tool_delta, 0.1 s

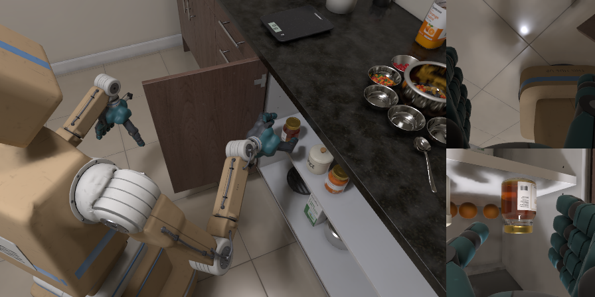R 202 921 766, 61 45 65, -73 0 69, 91, tips 0 -60 181, 43 57 184, 14 57 184, -14 57 184, -43 57 184. L -467 1050 874, -5 99 -11, 92 0 -40, 156, tips 0 97 180, 43 -93 183, 14 -93 183, -14 -93 183, -43 -93 183. Camera 1543, -2 80 60, 100 2 0

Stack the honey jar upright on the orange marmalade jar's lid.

R501499503500500500501t500499500i500500500m500500500r500500500l500500500 L500500500
